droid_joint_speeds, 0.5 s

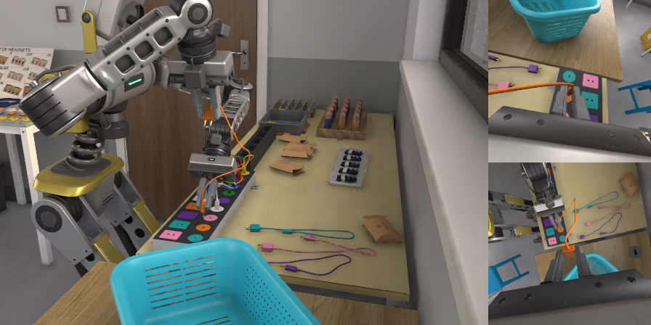R joints 105 63 -70 88 -65 112 -51, 419 -310 1096, 1 34 -94, 100 -4 0, 22. L joints 76 6 -94 92 -99 38 -7, 367 -204 844, -2 -73 -68, -100 3 0, 11. Torso joints 333. Base. Camera 699 -1176 1320, -22 91 -34, 97 23 0

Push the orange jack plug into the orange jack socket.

[0.00, 0.00, 0.00, 0.00, 0.00, 0.00, 0.00, 1.00, -0.04, -0.01, -0.03, -0.03, -0.02, -0.03, -0.03, 1.00, 0.000, 0.000, 0.000, 0.000]
